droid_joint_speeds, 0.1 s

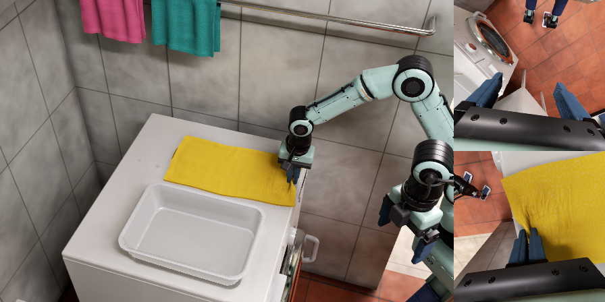R joints 37 11 -4 102 -12 47 97, 254 -486 20, 1 0 -100, 74 -67 1, 8. L joints -50 22 -1 74 -19 93 48, 293 -54 279, 0 0 -100, 0 100 0, 94. Torso joints 291. Camera 906 341 1159, -33 -63 -71, -89 46 1

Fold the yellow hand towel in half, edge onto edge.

[-0.05, -0.42, 0.00, 0.51, -0.07, -0.08, 0.10, 0.97, 0.00, 0.02, 0.00, -0.03, 0.00, 0.01, 0.00, 0.00, 0.000]
